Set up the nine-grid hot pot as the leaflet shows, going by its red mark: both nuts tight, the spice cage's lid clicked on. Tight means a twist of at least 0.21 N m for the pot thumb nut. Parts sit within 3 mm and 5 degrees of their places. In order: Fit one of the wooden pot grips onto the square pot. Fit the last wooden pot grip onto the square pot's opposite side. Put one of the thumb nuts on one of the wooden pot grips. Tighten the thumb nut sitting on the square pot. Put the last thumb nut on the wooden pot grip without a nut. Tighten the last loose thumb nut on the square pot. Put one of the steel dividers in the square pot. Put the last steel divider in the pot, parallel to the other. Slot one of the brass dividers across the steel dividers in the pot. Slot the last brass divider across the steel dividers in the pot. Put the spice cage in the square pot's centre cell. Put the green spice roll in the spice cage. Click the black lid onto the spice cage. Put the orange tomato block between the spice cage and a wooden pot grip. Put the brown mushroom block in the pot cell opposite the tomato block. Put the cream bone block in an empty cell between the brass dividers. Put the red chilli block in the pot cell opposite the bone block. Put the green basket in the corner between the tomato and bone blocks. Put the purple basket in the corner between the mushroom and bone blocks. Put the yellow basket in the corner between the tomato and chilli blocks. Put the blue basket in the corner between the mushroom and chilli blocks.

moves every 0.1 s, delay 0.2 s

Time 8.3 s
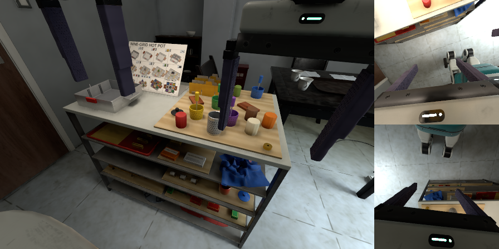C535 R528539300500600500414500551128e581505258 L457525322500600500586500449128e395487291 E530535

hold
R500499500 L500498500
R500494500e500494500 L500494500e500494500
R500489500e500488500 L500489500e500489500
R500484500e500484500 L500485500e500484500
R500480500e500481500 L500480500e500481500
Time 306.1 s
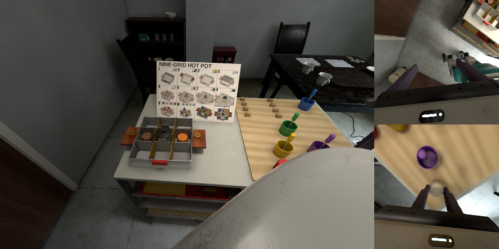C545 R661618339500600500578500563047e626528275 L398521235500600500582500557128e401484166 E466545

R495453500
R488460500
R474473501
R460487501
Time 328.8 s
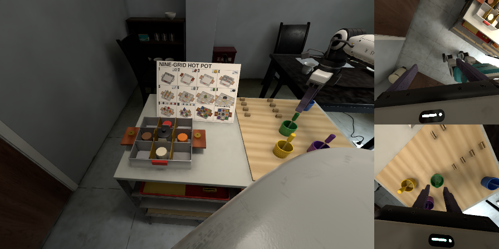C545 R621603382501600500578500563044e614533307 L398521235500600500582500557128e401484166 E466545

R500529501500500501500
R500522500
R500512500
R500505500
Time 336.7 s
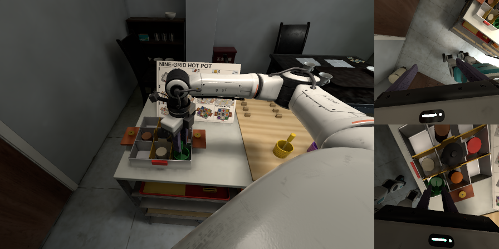C545 R491617342501600500553500585032e566551338 L398521235500600500582500557128e401484166 E466545

R504472500
R509466500500500500512
R522474501
R534485502499501500500
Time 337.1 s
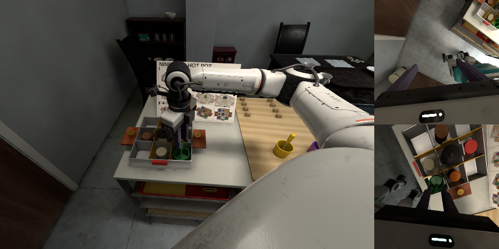C545 R493608342500600500553500585032e568547338 L398521235500600500582500557128e401484166 E466545

R544493502
R549498502
R550500502
R550501502500501499500
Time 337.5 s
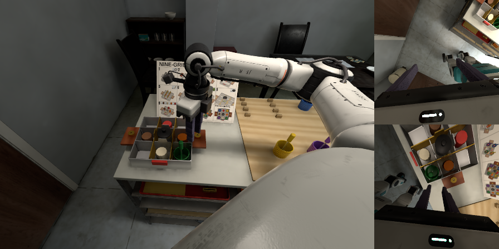C545 R509601343500600500554500584044e585543332 L398521235500600500582500557128e401484166 E466545

R550500503
R550500503
R550500502
R550500502500501500500
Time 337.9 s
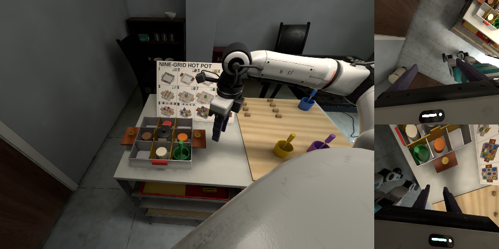C545 R531601344500600500555500584044e604539318 L398521235500600500582500557128e401484166 E466545

R550500502
R550500503e523490464
R550500503499501500500e519490464
R550500503e517490464
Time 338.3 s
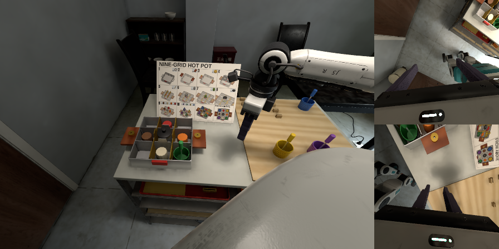C545 R554601345500600500555500583044e617532301 L398521235500600500582500557128e401484167 E466545

R551500502500501499500
R550500502
R550500502
R550500503
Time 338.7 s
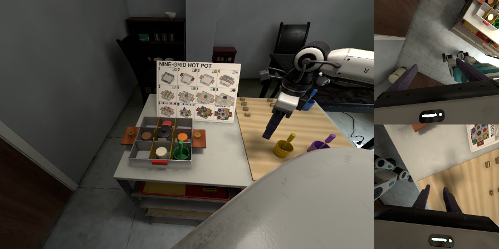C545 R576601346499600500557501582044e623528286 L398521235500600500582500557128e401484167 E466545

R550500503500501500500e504498481
R551500503e503499484
R550500502500501499500e502499488
R550500502e501499492
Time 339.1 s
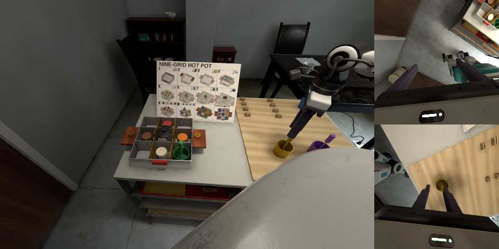C545 R599601348499600500557501582044e626526277 L398521235500600500582500557128e401484167 E466545

R550500503e501500494
R549500502e501502497
R545500502500501499500
R540500502
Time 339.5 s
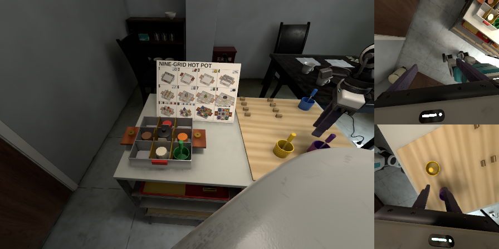C545 R619601349499600499558501582044e626526275 L398520235500600500582500557128e401483167 E466545

R529500502
R517500501
R507500501
hold
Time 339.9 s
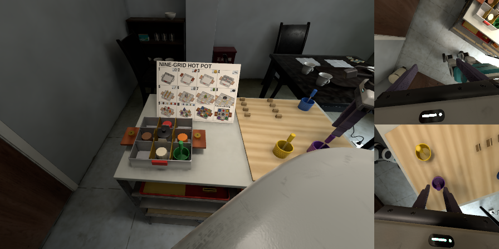C545 R637602349499600499558501581044e626527276 L398521235500600500582500557128e400484166 E466545

R500500500
hold
hold
R501509500
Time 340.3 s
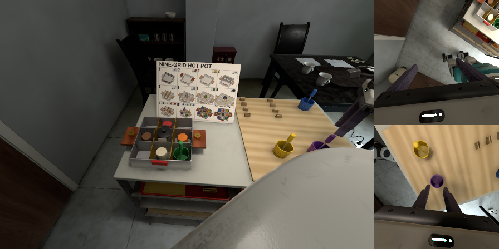C545 R638602349500600499558501581044e626527276 L398521235500600500582500557128e401484166 E466545

R501519501501500500500
R501526501
R501529500
R500522500e500507503
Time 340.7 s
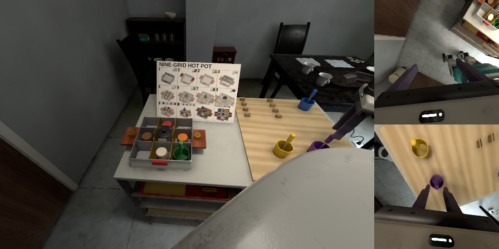C545 R638609350500600500559500581044e626528277 L398521235500600500582500557128e401484166 E466545

R500512500
R500505500
hold
hold
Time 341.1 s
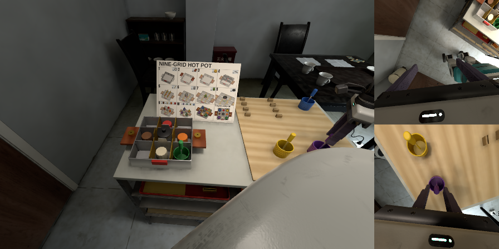C545 R638615350500600500558500581044e626529278 L398520235500600500582500557128e401483167 E466545

R500499500500501500463
hold
R500500500500500500500
hold
hold
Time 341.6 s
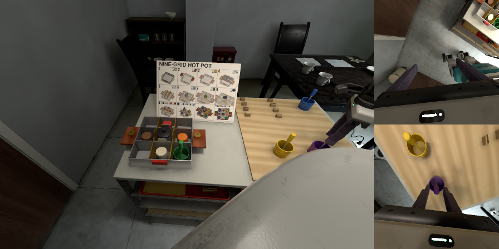C545 R638615350500600500559500581033e626529278 L398520235500600500582500557128e401483167 E466545

hold
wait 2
R500493500
R499484500
R495471499
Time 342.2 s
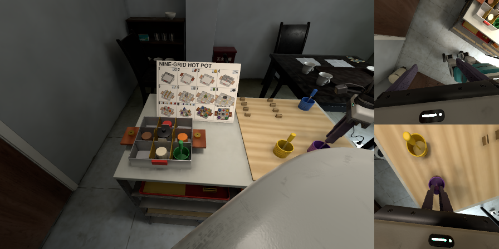C545 R638615350500600500559500581016e626529278 L398520235500600500582500557128e401483167 E466545

R491460500
R486455499500499500500e500493493
R482454499e500495495
R479455500500499501500e499493499
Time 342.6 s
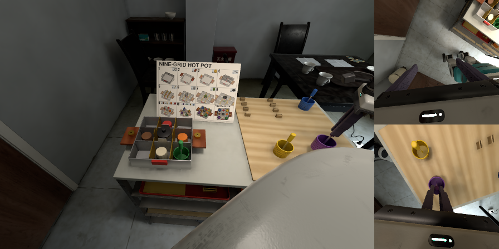C545 R636600350500600500559499581016e626525275 L398520235500600500582500557128e401483167 E466545

R476460499499498501500e499494502
R468470499e499496504
R461482499500498500500e499497505
R455492499500497500500e499500506
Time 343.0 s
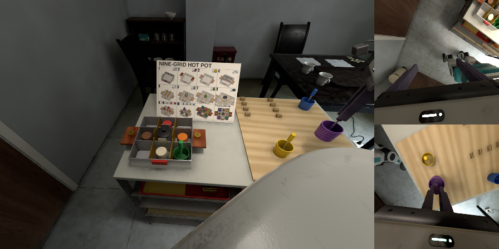C545 R625581349500600500557500582016e625523275 L398520235500600500582500557128e401483167 E466545

R451497499500498501500e499502508
R450499499500498501500e498503513
R450500499500497501500
R450500498499497501500
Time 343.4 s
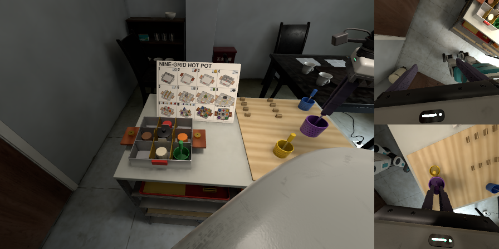C545 R605578349501600501554499584016e625523278 L398520235500600500582500557128e401483167 E466545

R450500498499498501500
R450501499500498501500
R450501499500497501500
R450500499500497501500
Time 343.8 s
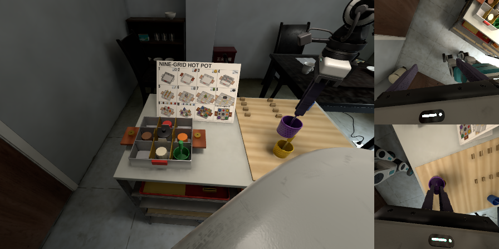C545 R582578348500600500551500586016e623525288 L398520235500600500582500557128e401483167 E466545

R450500498500498501500
R450501498500498500500
R450501499500497500500
R450500499500497501500
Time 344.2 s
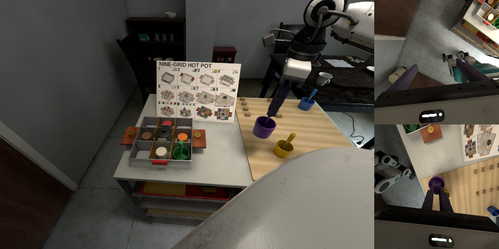C545 R563578347500600500548500588016e618529299 L398520235500600500582500557128e401483167 E466545

R450500499500497501500
R450500499e462514538
R450500499500498500500
R450500498500497500500e458504530
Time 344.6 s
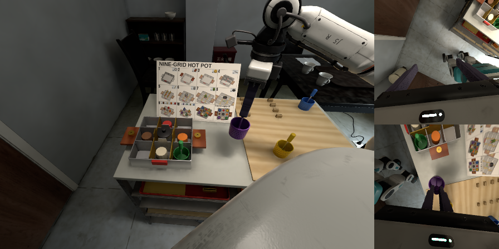C545 R537578347500600500544500590016e600539322 L398520235500600500582500557128e401483167 E466545

R450501498500497501500e462495524
R450501498500497501500e463487520 Le500500500
R450501499500497501500e463484518
R450500499e461482514 Le499500499
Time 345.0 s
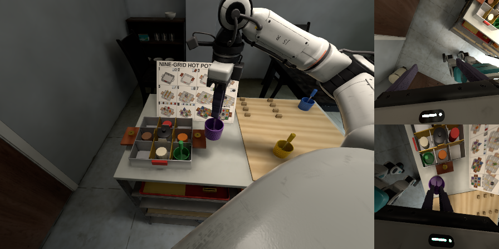C545 R515579346500600500540500592016e581538334 L398521235500600500582500557128e401484166 E466545

R450500498500498501500e461480511
R450502498501497501500e458486509
R450503499501497501500e457492506
R451507499500498501500
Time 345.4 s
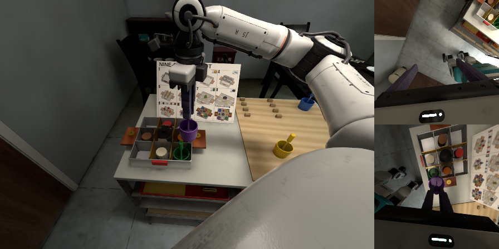C545 R493579345501600500537500593016e562530340 L398521235500600500582500557128e401483166 E466545

R451511499500498501500
R453514499500497501500
R455516499500497501500
R459515499501498501500
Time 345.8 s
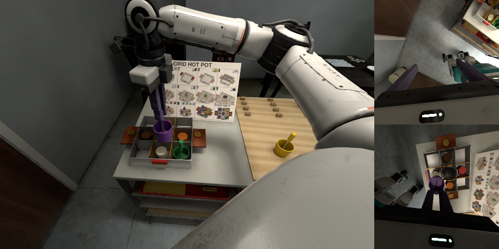C545 R471582344501600499533500594016e542529340 L398519235500600500582500557128e401483167 E466545

R465513499501498501500
R475510500
R485507500
R493503500
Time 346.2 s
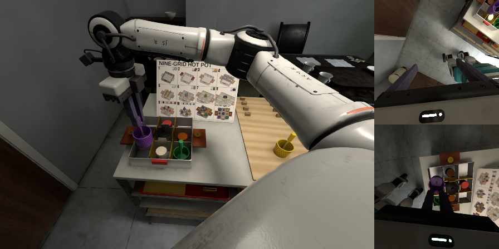C545 R454588344501600500530500595016e527531337 L398520235500600500582500557128e401483167 E466545

hold
R500500500
hold
hold
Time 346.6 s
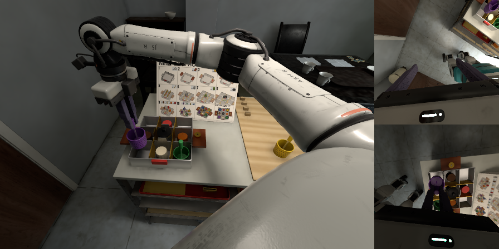C545 R451589344500600500530500595016e525531337 L398520235500600500582500557128e401483167 E466545

hold
R500503500
R500508500
R500517500
R500524500499500500500
R500528500
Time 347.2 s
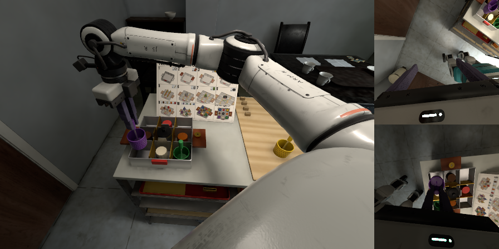C545 R451592344500600500530500595016e525533337 L398520235500600500582500557128e401483167 E466545

R500529501
R500530500
R500529500
R500523500
